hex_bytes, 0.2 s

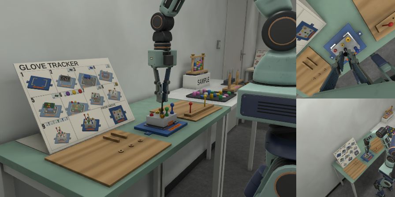R 56 203 948, 1 100 2, 87 -2 50, 14. Base. Camera 1147, 0 22 98, 100 -1 0

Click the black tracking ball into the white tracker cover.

7FA7FB839800800800F2C800800800
